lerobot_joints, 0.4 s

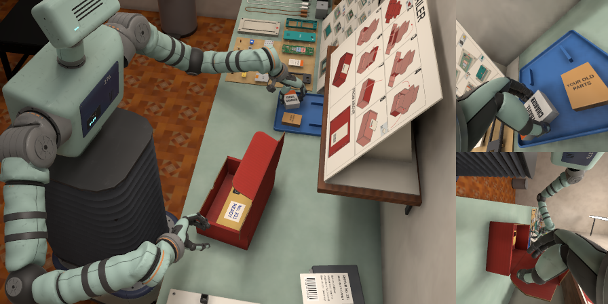R joints 32 58 -7 105 135 -80 -82, 503 -216 936, 59 44 -68, -47 87 15, 33, tips 12 17 105, 17 63 106, 3 63 106. L joints 27 39 6 101 52 -107 72, 542 427 821, 0 -1 -100, -85 -53 1, 43, tips 13 -8 105, 18 -64 106, 3 -64 105. Torso joints 194. Base. Camera 771 -734 1935, -24 60 -76, 93 36 -1
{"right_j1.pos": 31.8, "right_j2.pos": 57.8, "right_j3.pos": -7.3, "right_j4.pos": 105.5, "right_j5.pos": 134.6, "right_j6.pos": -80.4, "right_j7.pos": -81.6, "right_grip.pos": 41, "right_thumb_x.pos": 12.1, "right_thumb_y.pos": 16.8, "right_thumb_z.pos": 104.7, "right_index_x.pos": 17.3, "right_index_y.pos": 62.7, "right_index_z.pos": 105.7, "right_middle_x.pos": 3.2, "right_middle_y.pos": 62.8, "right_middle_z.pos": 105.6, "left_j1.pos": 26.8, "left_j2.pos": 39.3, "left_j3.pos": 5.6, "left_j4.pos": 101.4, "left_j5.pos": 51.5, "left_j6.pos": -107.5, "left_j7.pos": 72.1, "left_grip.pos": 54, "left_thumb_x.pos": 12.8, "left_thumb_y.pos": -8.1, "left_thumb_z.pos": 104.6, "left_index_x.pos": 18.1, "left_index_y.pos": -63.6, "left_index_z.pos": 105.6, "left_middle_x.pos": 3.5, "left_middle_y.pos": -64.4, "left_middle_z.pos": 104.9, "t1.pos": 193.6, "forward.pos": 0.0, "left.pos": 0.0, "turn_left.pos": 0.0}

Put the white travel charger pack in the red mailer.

{"right_j1.pos": 31.7, "right_j2.pos": 57.8, "right_j3.pos": -7.3, "right_j4.pos": 105.5, "right_j5.pos": 134.6, "right_j6.pos": -80.4, "right_j7.pos": -81.6, "right_grip.pos": 41, "right_thumb_x.pos": 12.3, "right_thumb_y.pos": 16.8, "right_thumb_z.pos": 104.7, "right_index_x.pos": 17.3, "right_index_y.pos": 62.8, "right_index_z.pos": 105.6, "right_middle_x.pos": 3.2, "right_middle_y.pos": 62.8, "right_middle_z.pos": 105.5, "left_j1.pos": 30.2, "left_j2.pos": 40.1, "left_j3.pos": 8.4, "left_j4.pos": 104.0, "left_j5.pos": 57.8, "left_j6.pos": -117.2, "left_j7.pos": 75.2, "left_grip.pos": 35, "left_thumb_x.pos": 13.7, "left_thumb_y.pos": -19.5, "left_thumb_z.pos": 103.7, "left_index_x.pos": 17.8, "left_index_y.pos": -55.4, "left_index_z.pos": 104.5, "left_middle_x.pos": 3.5, "left_middle_y.pos": -60.9, "left_middle_z.pos": 104.1, "t1.pos": 193.7, "forward.pos": -0.1, "left.pos": -0.1, "turn_left.pos": 0.0}
